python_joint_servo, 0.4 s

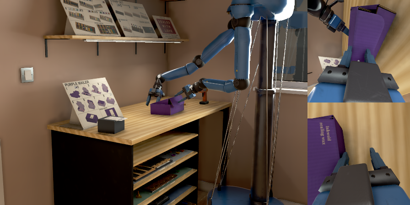R joints 1 39 33 37 -64 -87, 670 -110 51, 21 54 -82, 94 -33 3, 66. L joints -44 -10 100 -32 -40 -51, 470 -50 112, 80 -28 -53, -50 18 -84, 41. Torso joints 845. Base. Camera 279 2450 493, 14 -98 -16, -99 -15 1
right.servo_j([0.026, 0.673, 0.575, 0.649, -1.109, -1.523])
right.gripper.move(0.066)
left.servo_j([-0.760, -0.166, 1.747, -0.565, -0.699, -0.887])
left.gripper.move(0.041)
torso.move(0.845)
base.move(0.000, 0.000, 0.000)

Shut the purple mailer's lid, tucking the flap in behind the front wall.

right.servo_j([0.020, 0.655, 0.588, 0.648, -1.123, -1.517])
right.gripper.move(0.070)
left.servo_j([-0.729, -0.097, 1.794, -0.335, -0.992, -1.090])
left.gripper.move(0.062)
